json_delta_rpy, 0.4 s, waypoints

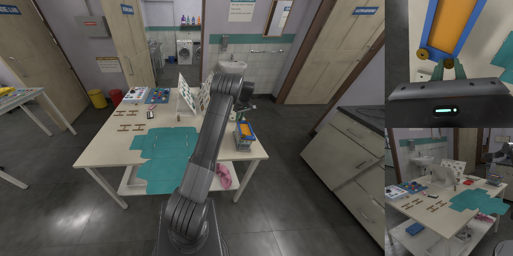R 615 -382 143, 0 0 -100, -32 95 0, 23. Base. Head -4 40. Camera -83 -8 674, 76 -5 -65, -7 -100 0

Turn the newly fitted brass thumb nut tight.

{"arm": {"position": {"x": 0.9, "y": 0.1, "z": 0.0}, "rotation": {"roll": 0.2, "pitch": -0.2, "yaw": -36.8}, "grip": 0.00}, "base": {"forward": 0.1, "left": -0.2, "turn_left": 0.0}, "head": {"pan": 0.1, "tilt": 0.0}}
